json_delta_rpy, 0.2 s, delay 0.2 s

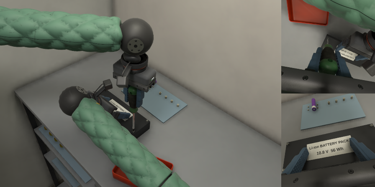R 828 -82 56, 61 -44 -65, -59 -81 0, 100. L 735 -157 193, 0 0 -100, 41 91 0, 30. Base. Camera 208 -237 698, 74 8 -67, 14 -99 4

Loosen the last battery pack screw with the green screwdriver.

{"left": {"position": {"x": 0.4, "y": -2.0, "z": -0.1}, "rotation": {"roll": 0.1, "pitch": 0.0, "yaw": 23.5}, "grip": 0.00}}
